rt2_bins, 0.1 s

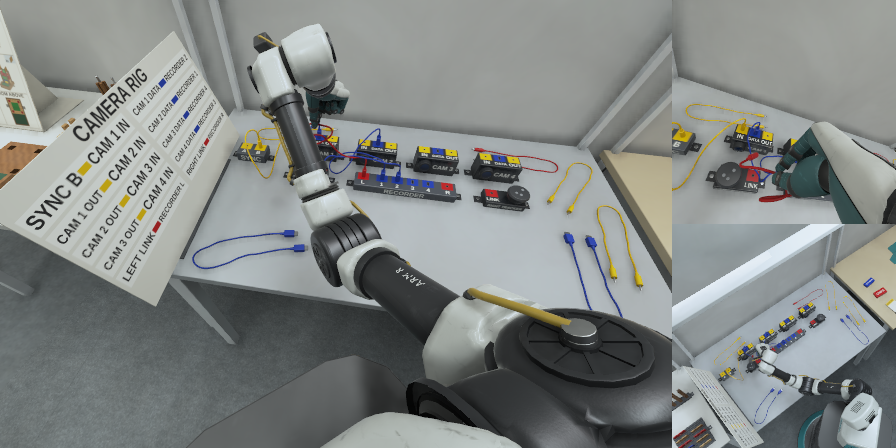R 634 -299 1003, 14 10 -98, 58 -81 0, 0, tips 15 38 126, 16 53 126, 7 44 68, -10 41 61, -21 40 54. Base. Head -29 50. Camera 90 -40 1403, 52 -31 -80, -48 -88 3

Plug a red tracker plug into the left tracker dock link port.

0 128 128 128 128 128 128 255 128 129 128 129 127 127 128 128 128 127 128 127 128 128 128 128 128 128 128 128
